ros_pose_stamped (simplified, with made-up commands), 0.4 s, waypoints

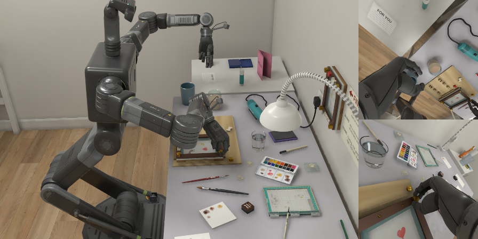R 452 -152 54, 0 0 -100, 68 -74 0, 13, tips 16 31 124, 24 59 126, 6 58 125, -10 43 56, -22 42 51. L 421 401 201, -9 -88 -47, -5 -46 88, 23, tips 15 -27 124, 24 -66 125, 6 -66 125, -10 -40 66, -21 -39 59. Base. Camera 381 -1607 1117, -5 85 -53, 100 3 -5
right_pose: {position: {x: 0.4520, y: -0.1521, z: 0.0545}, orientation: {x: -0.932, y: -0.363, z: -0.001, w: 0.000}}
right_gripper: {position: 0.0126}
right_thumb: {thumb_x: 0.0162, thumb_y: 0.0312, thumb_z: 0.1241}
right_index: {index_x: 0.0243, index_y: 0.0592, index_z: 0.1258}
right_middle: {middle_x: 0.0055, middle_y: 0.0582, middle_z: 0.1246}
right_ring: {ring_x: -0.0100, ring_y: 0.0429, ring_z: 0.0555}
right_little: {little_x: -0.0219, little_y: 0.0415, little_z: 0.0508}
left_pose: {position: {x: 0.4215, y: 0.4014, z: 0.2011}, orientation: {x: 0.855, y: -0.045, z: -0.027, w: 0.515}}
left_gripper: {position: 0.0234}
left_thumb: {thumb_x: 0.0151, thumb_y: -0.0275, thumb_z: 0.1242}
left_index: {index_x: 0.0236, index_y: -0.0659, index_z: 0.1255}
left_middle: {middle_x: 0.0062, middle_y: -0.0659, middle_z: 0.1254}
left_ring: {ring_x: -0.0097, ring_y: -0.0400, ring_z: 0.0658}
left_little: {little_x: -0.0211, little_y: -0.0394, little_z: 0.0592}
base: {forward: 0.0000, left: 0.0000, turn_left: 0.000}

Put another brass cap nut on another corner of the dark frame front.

right_pose: {position: {x: 0.4507, y: -0.1519, z: 0.0546}, orientation: {x: -0.932, y: -0.362, z: 0.000, w: 0.001}}
right_gripper: {position: 0.0190}
right_thumb: {thumb_x: 0.0169, thumb_y: 0.0277, thumb_z: 0.1242}
right_index: {index_x: 0.0246, index_y: 0.0632, index_z: 0.1260}
right_middle: {middle_x: 0.0055, middle_y: 0.0620, middle_z: 0.1249}
right_ring: {ring_x: -0.0102, ring_y: 0.0427, ring_z: 0.0556}
right_little: {little_x: -0.0213, little_y: 0.0411, little_z: 0.0513}
left_pose: {position: {x: 0.4212, y: 0.4013, z: 0.2014}, orientation: {x: 0.855, y: -0.045, z: -0.027, w: 0.515}}
left_gripper: {position: 0.0235}
left_thumb: {thumb_x: 0.0153, thumb_y: -0.0271, thumb_z: 0.1242}
left_middle: {middle_x: 0.0062, middle_y: -0.0660, middle_z: 0.1255}
left_little: {little_x: -0.0217, little_y: -0.0395, little_z: 0.0586}
base: {forward: 0.0001, left: 0.0001, turn_left: 0.000}
